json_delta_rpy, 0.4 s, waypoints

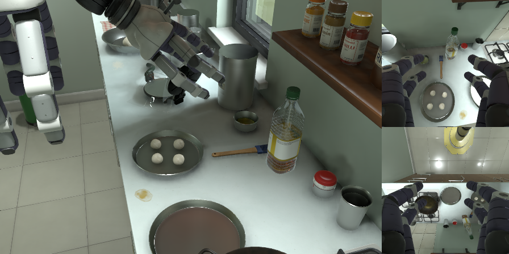R 571 -1 1397, 0 0 -100, -46 89 0, 126, tips 29 -77 234, 29 74 234, -29 74 234, -29 -74 234. L 752 475 1234, 72 23 -65, 31 -95 1, 128, tips 29 79 235, 29 -75 235, -29 -75 235, -29 75 235. Camera 884 -407 1678, -15 80 -58, 98 19 0

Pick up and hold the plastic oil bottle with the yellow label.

{"right": {"position": {"x": 0.7, "y": 0.6, "z": -0.5}, "rotation": {"roll": 0.1, "pitch": 0.1, "yaw": 0.0}, "grip": 0.61, "thumb": {"thumb_x": 0.0, "thumb_y": 3.0, "thumb_z": 0.0}, "index": {"index_x": 0.0, "index_y": 0.1, "index_z": -0.1}, "middle": {"middle_x": 0.0, "middle_y": 0.1, "middle_z": -0.1}, "ring": {"ring_x": 0.0, "ring_y": -1.0, "ring_z": -0.1}}, "left": {"position": {"x": 69.7, "y": -42.6, "z": -49.2}, "rotation": {"roll": 6.1, "pitch": -17.0, "yaw": -3.2}, "grip": 0.59, "thumb": {"thumb_x": 0.0, "thumb_y": -4.2, "thumb_z": -1.0}, "index": {"index_x": 0.0, "index_y": 0.1, "index_z": -0.3}, "middle": {"middle_x": 0.0, "middle_y": 0.1, "middle_z": -0.3}, "ring": {"ring_x": 0.0, "ring_y": -0.1, "ring_z": -0.3}}}
